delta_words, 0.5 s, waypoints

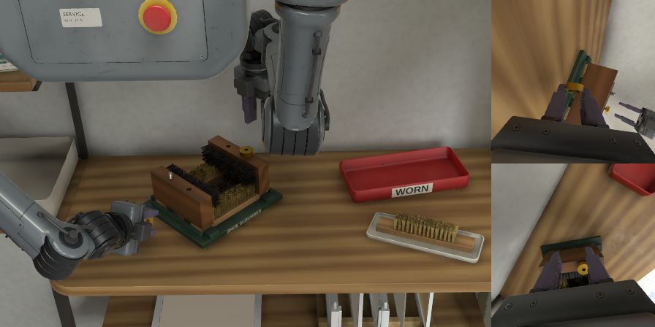R -13 829 1367, 0 100 0, 69 0 -72, 43. L -241 932 1166, 30 52 80, 19 -85 48, 29. Base. Camera 985, -3 57 82, 100 5 0

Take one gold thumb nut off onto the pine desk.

R right 0 L left 4 down 2 near 12 tipaway 16 cw 23 tipleft 37 close 28
